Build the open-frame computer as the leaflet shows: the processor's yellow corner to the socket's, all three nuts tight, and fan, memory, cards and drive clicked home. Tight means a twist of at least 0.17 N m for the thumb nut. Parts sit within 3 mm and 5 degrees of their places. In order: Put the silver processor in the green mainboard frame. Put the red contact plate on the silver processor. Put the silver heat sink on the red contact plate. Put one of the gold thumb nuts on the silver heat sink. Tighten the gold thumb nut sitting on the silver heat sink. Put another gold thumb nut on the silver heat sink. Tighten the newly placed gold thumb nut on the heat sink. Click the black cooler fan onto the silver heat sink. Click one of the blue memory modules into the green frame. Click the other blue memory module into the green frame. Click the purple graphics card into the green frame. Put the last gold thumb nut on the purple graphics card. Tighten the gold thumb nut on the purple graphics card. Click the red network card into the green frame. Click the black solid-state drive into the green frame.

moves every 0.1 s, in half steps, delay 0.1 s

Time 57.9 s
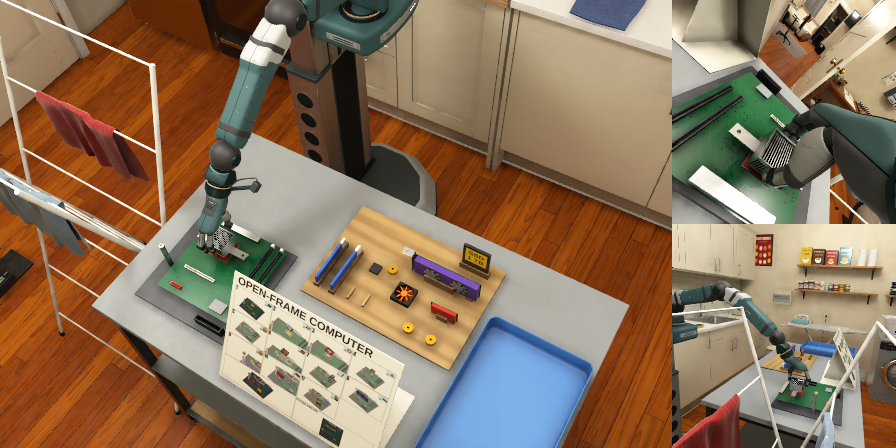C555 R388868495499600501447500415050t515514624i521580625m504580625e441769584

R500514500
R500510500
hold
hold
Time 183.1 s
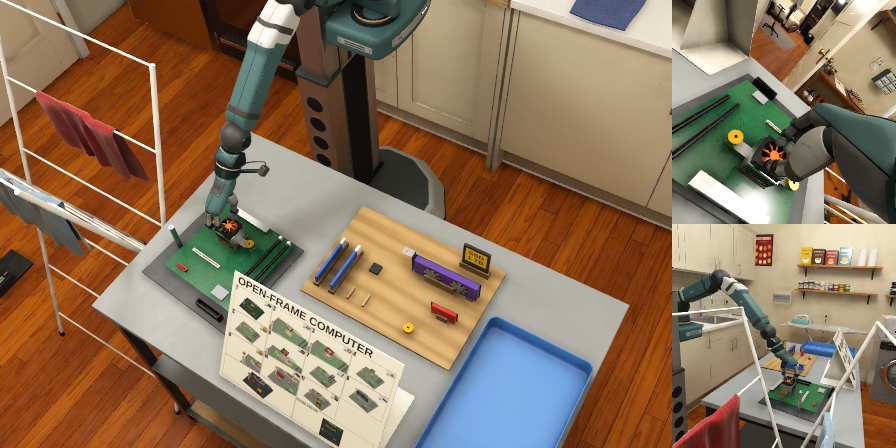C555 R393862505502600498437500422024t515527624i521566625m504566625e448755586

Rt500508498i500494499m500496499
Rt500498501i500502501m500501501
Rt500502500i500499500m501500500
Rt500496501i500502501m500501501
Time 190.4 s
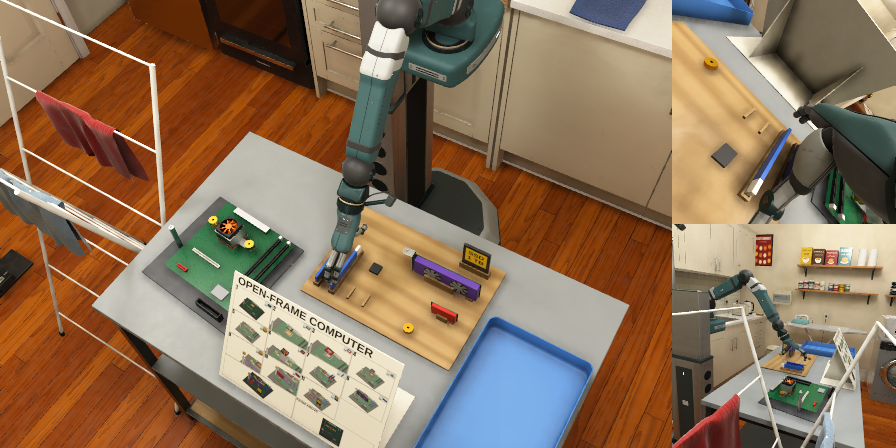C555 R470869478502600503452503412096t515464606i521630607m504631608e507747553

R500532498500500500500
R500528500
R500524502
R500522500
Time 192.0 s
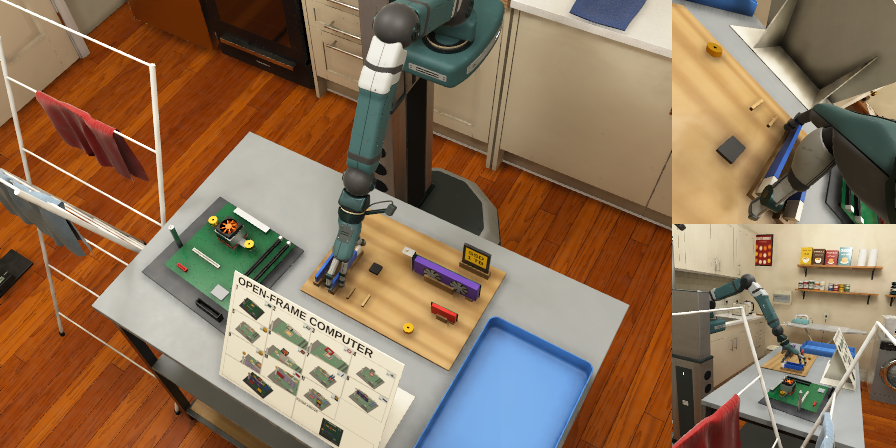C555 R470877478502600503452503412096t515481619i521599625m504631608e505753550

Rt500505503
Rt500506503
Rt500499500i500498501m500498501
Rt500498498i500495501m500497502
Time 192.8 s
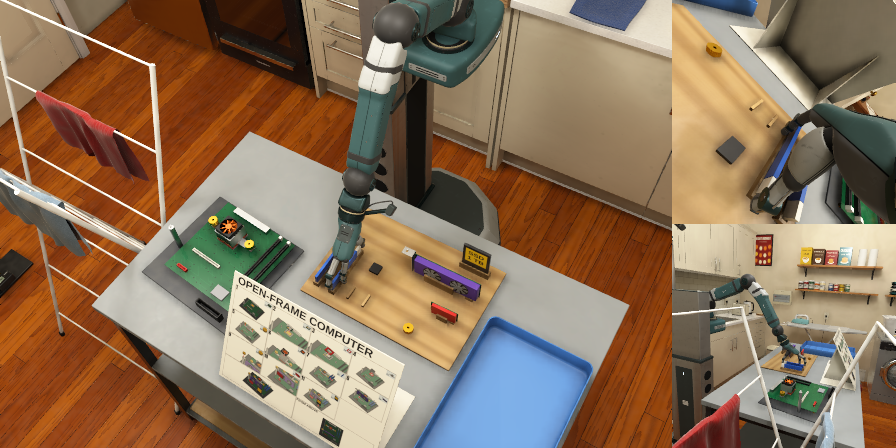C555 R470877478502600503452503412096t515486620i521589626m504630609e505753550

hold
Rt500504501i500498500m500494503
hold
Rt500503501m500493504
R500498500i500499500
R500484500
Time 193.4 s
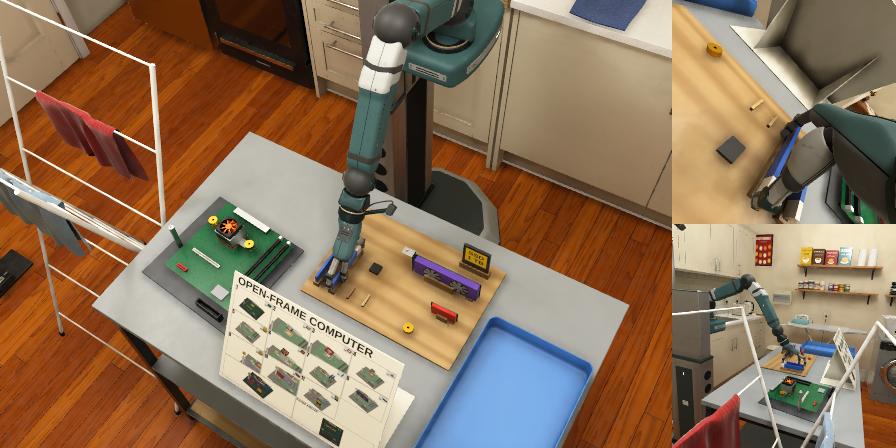C555 R470877478501600503452503412096t515486621i521588626m504630609e505753550

R498468500
R492458496
R482458488500502500500
R464460475500504500500
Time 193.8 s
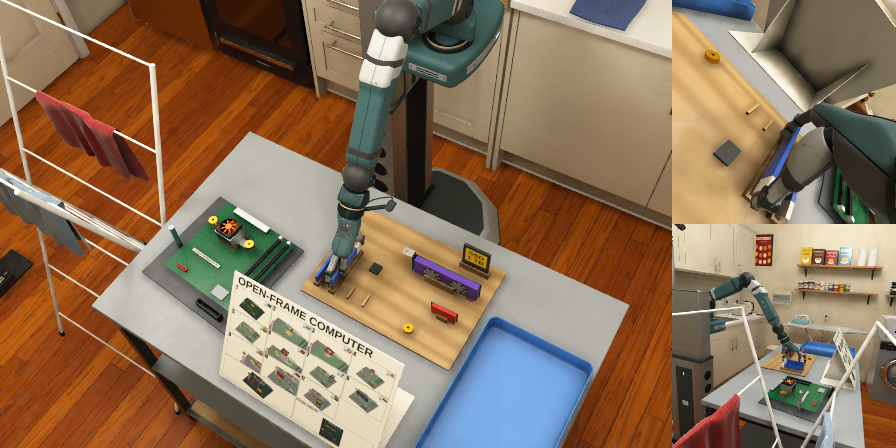C555 R469871478501600503452503412096t516486621i521587626m503630610e506749552

R447460465500506500500
R435458459498506500500t498503501m501494503
R433456459498506500500
R441462467500506500500
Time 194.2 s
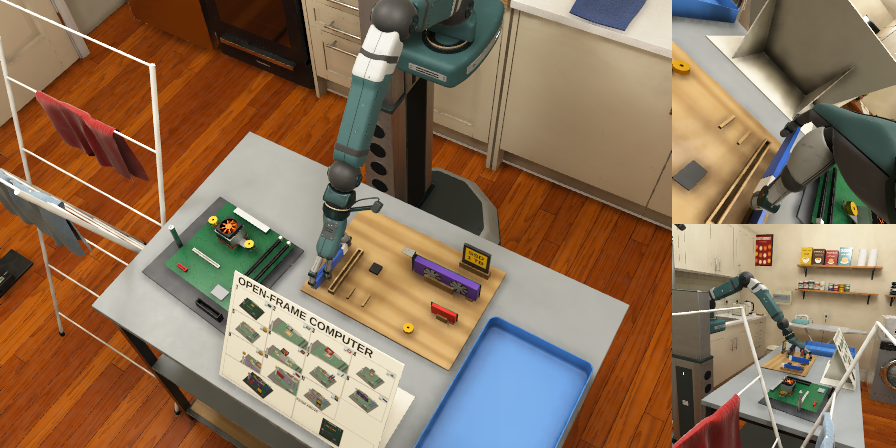C555 R458862470502600502448503414096t516486621i521587626m504630610e503751553

R454470475
R474486487498502502500
hold
hold
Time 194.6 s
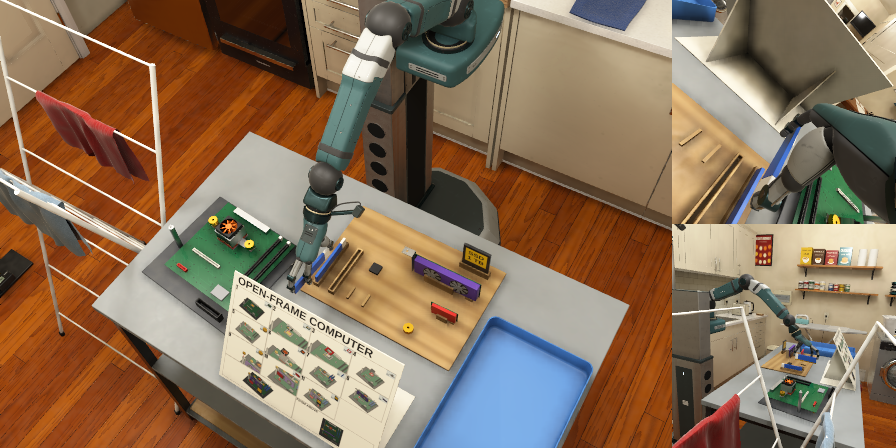C555 R450858466501600502446502416096t516486621i521587626m504630610e501754552

R500498502500500500500
hold
hold
B499500500
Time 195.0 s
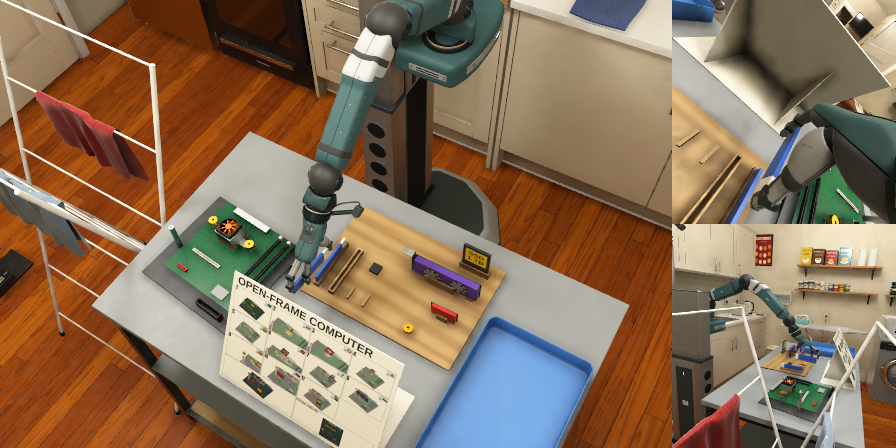C555 R450857466501600502446502416096t516486621i521587626m504630610e501753552

B491500500
R500500500 B477500500
B461500499
B449500499
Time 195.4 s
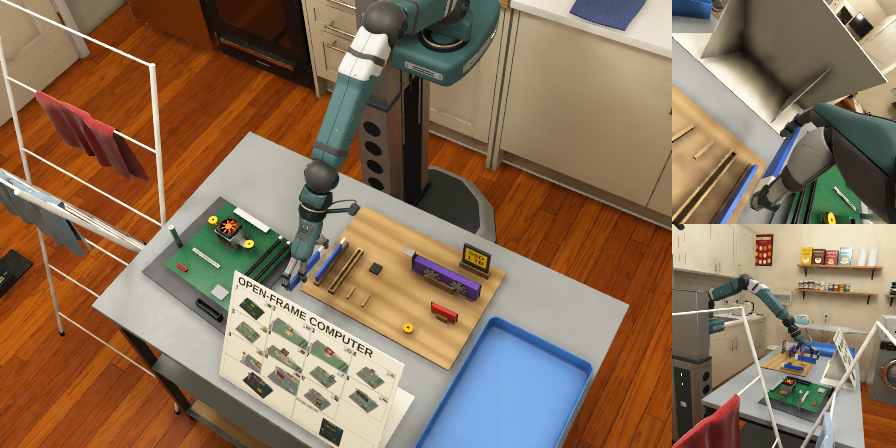C555 R444858470501600502446502416096t516486621i521587626m504630610e494753557

B442500499
B443500499
B449500499
B461500499
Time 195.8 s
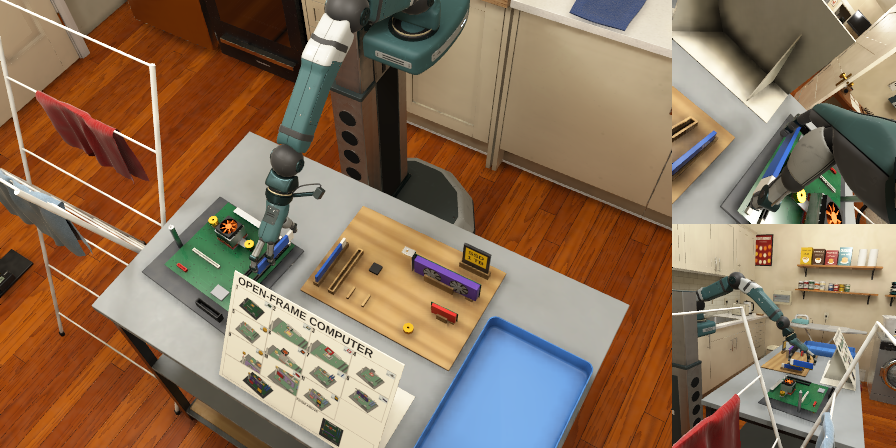C555 R422857484502600502446502416096t516486621i521587626m504630610e475753569

B476500499
hold
hold
hold
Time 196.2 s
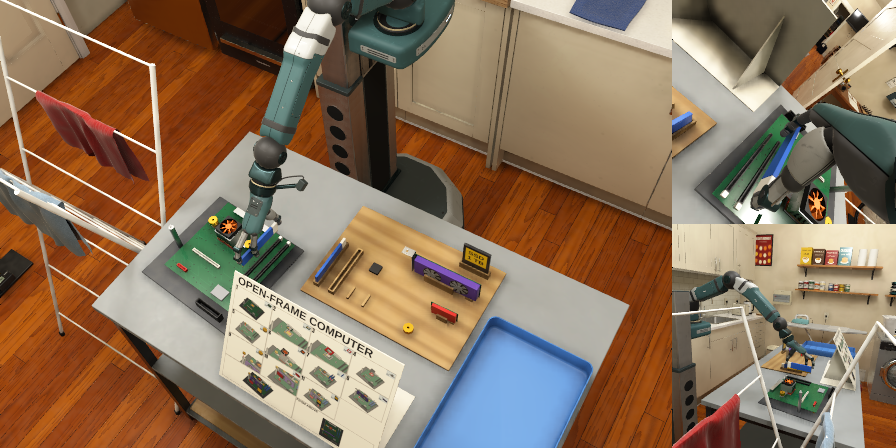C555 R419857486501600502446502416096t516486621i521587626m504630610e469753573

hold
hold
hold
hold
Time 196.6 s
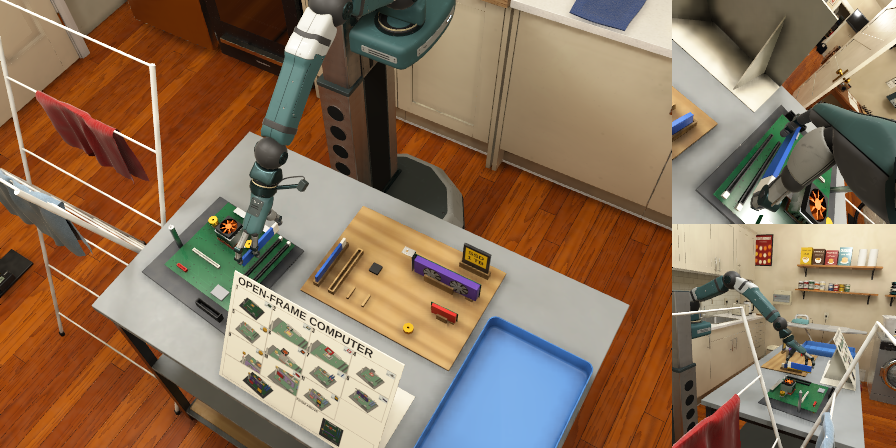C555 R419857486501600502446502416096t516486621i521587626m504630610e469753573

R494524504
R488546508498502502500
R486556510
R488546508
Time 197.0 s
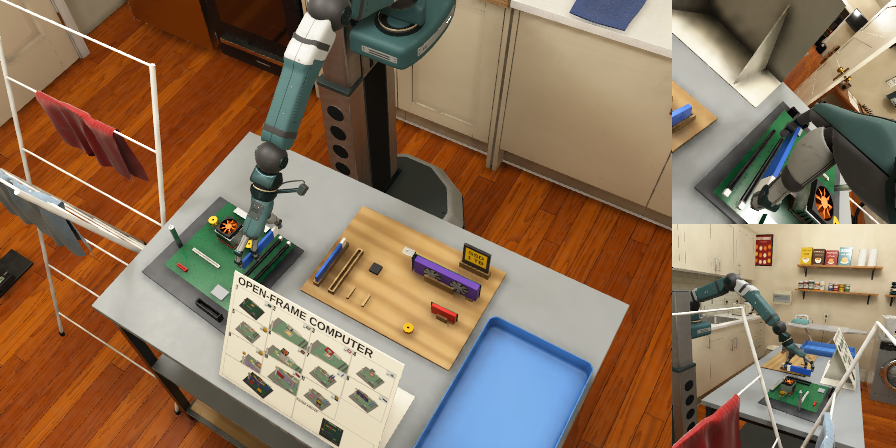C555 R417865488501600501445501416096t516486621i521587626m504630610e468758572

R494528506500500502500
hold
hold
hold
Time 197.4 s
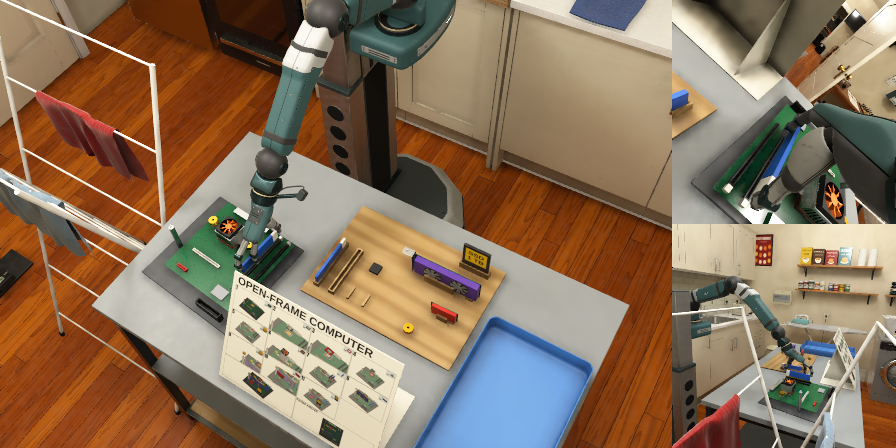C555 R416868488500600501445501416096t516486621i521587626m504630610e467760571

R500506500
R500514502
R500518502
R500514500
R498514500
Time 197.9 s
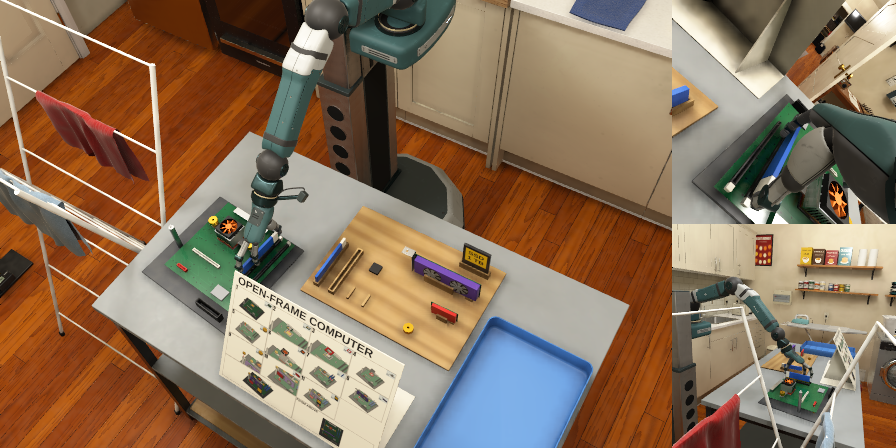C555 R416871488500600501445501416096t516486621i521587626m504630610e466762570

R498514502
hold
hold
hold
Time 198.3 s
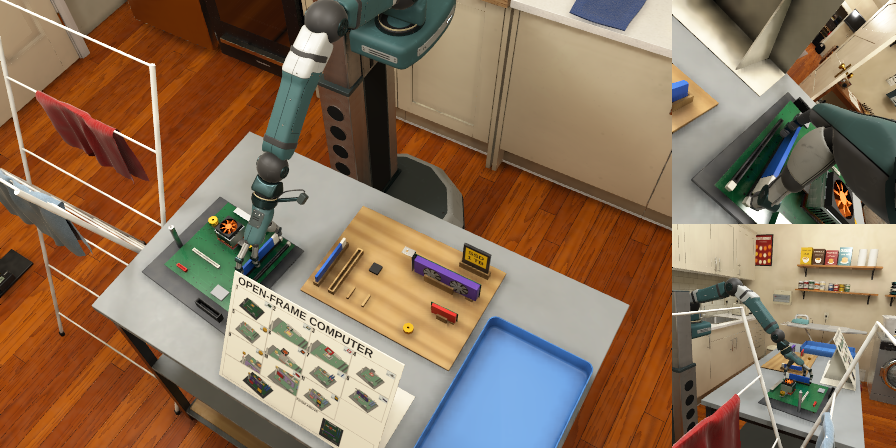C555 R416873489500600501445501416096t516486621i521587626m504630610e466763570

R500504500m501495502
Rt499501500m500498501
Rt500499499i500501500m500501499
Rt500496498i500504500m500502498
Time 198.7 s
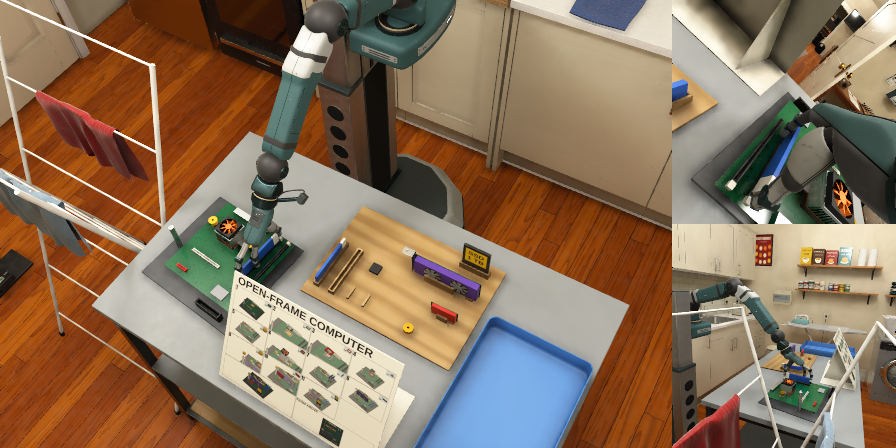C555 R416873489500600501445501416096t516485621i521588626m504632609e466763570

Rt499495497i500506500
Rt501487494i500523494m500500499
Rt500482489i500538482m500499500
Rt498486490i500531483
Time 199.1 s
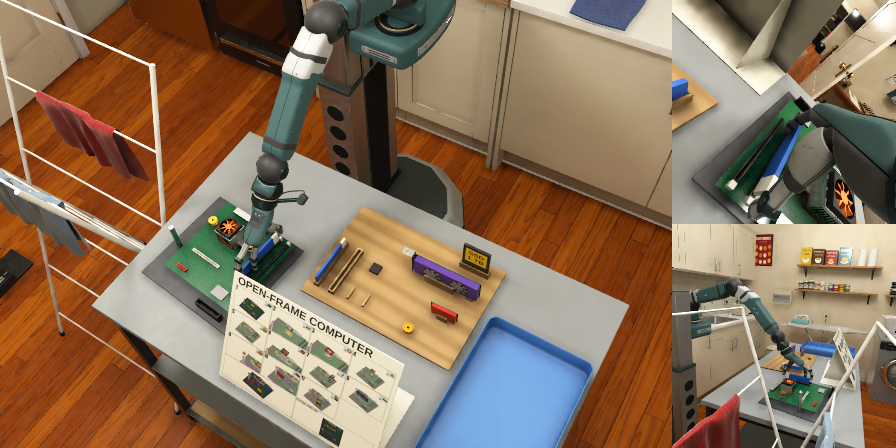C555 R416873489500600501445501416096t516473615i521612620m504632608e466763570

Rt499492492i500518487m500499500
hold
Rt501498497
hold
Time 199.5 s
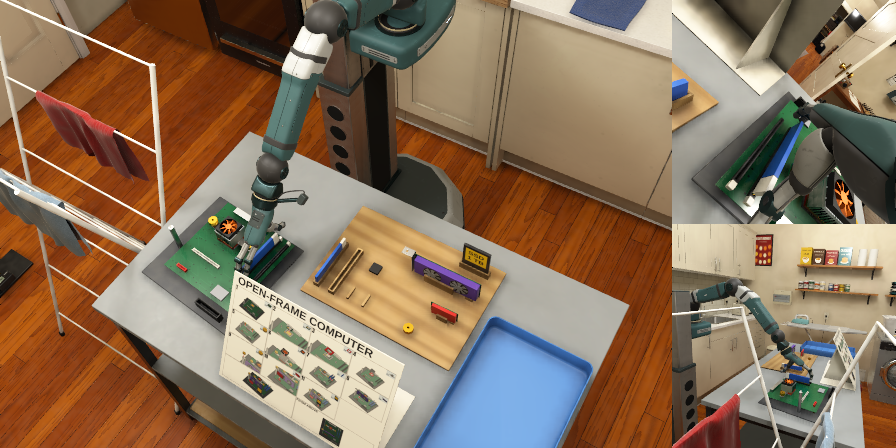C555 R416873489500600501445501416096t515464606i521630607m504631608e466763570

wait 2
R500500500
R496498496
R492492490
R494480492
R498466496
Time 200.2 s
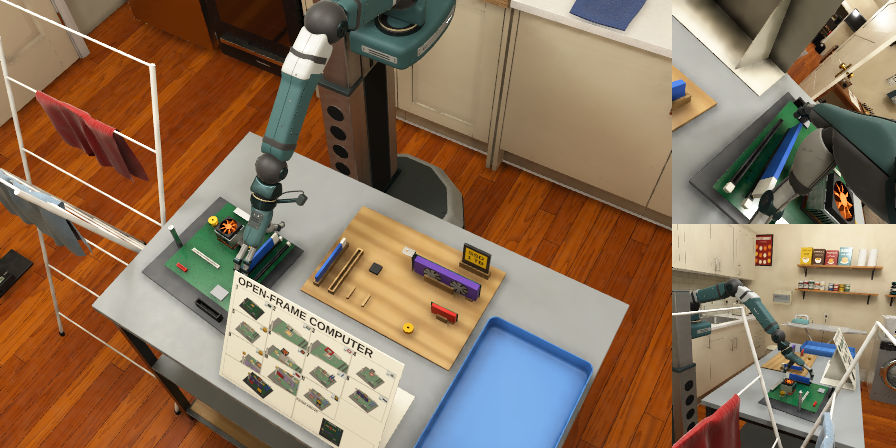C555 R415872487500600501445501416096t515464606i521630607m504631608e466763570

R502458496498500502500
R502462494496500502500
R502476496
hold
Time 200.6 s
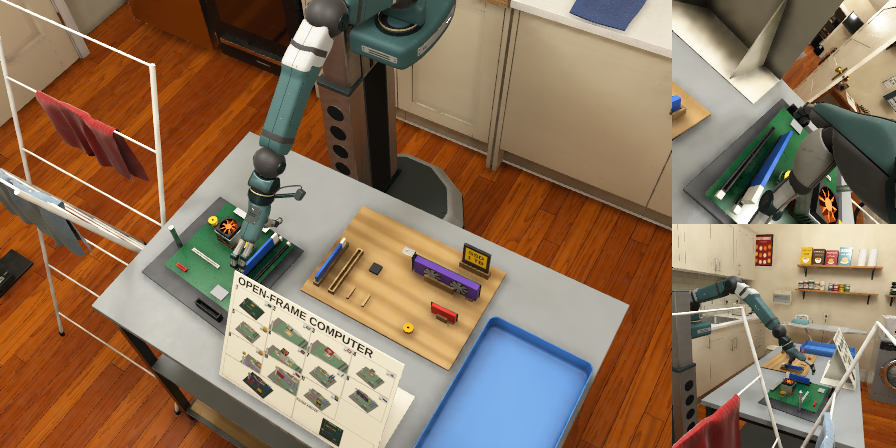C555 R415865486499600499445499416096t515464606i521630607m504631608e467758571

hold
R500500500t500504504i500494505m500493505
Rt500512510i500488510m500487510
Ri500489509m500488509
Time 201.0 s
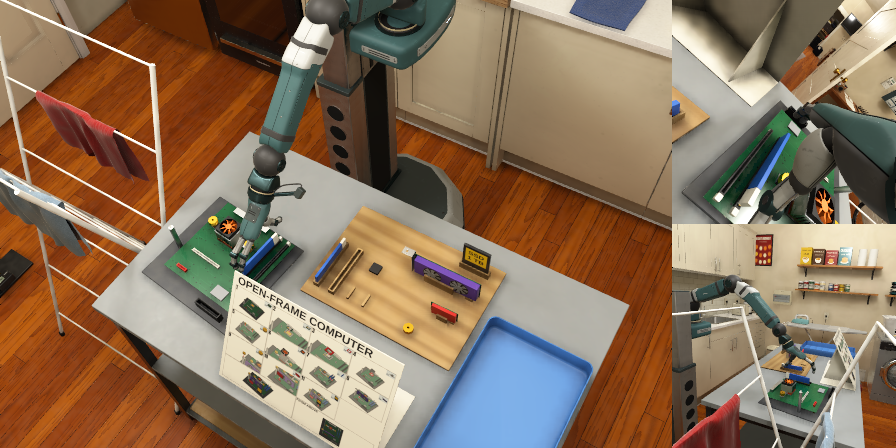C555 R415864486499600499445499416096t515468610i521624612m504624613e467758571

Rt500509507i500488509m500489509
Rt500506504i500488508m500489508
Ri500487507m500489507
Rt500504502i500487505m500487504
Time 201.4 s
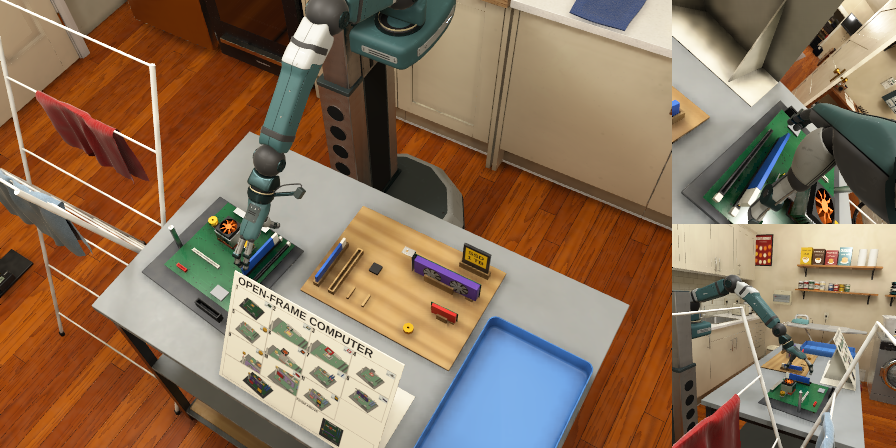C555 R415864486499600499445499416096t515478618i521611622m504612623e467758571

Rt500505502i500494502m500494501
Rt500508504m500495500
Rt500508504i500498501
Rt500503501i500497501
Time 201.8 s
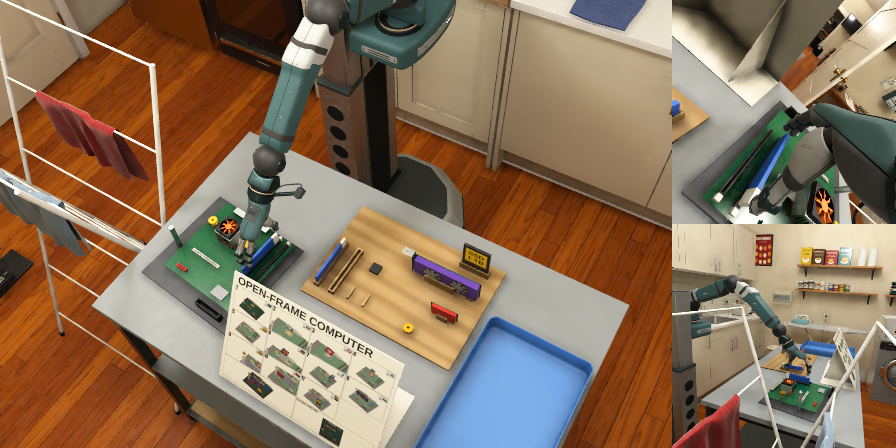C555 R415864486499600499445499416096t515485622i521603625m504602625e467758571

Rt500503500i500494501m500497500
Rt500503501i501500500m500499500
Rt500501501
hold
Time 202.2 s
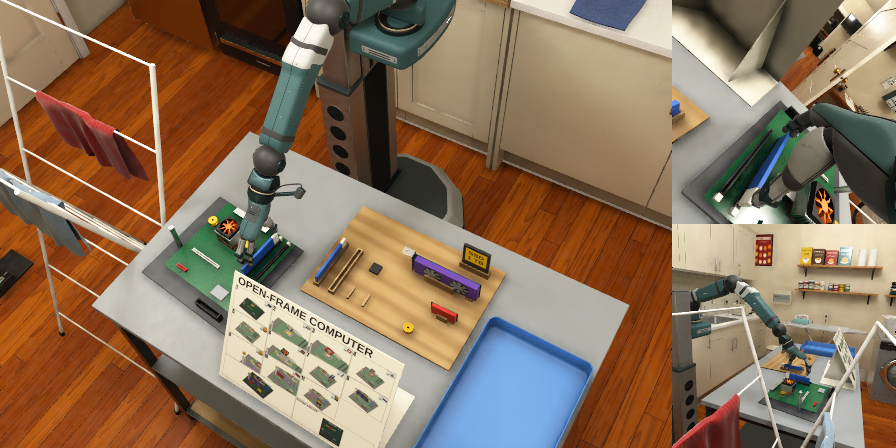C555 R415864486499600499445499416095t515489623i521600626m504600625e467758571

Rt500502501
hold
Rt500503501
hold
hold
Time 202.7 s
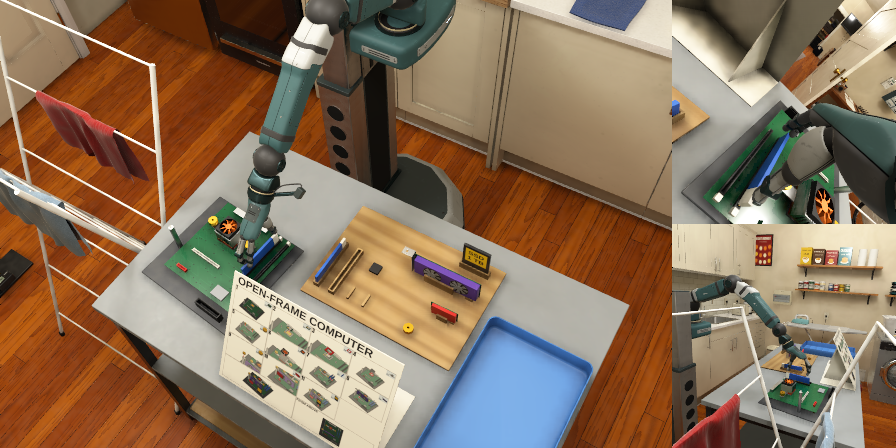C555 R415864486499600499445499416093t515492624i522601626m504600625e467758571

R500512500
R500524500
R500532500
R500530498
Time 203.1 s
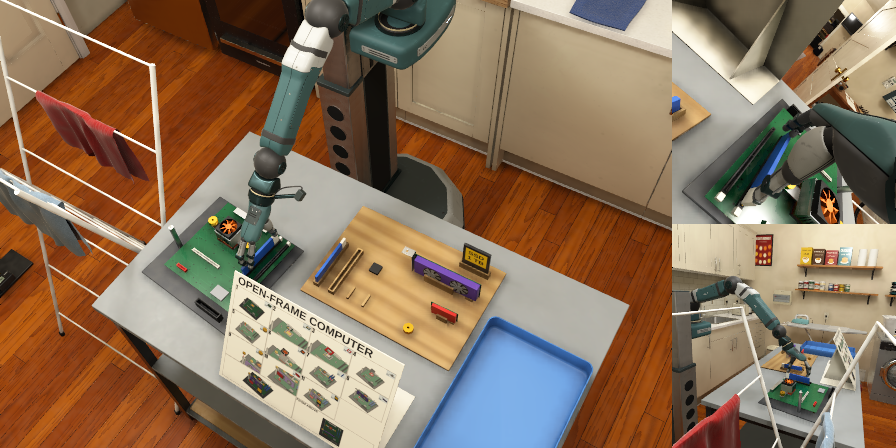C555 R415867486499600499445498416094t515491624i522601626m504600625e466761571

R500538500t500502500m500501501
R500546500m500502501
R502548502t500505501
R504544504t500510503i499495501m499501502
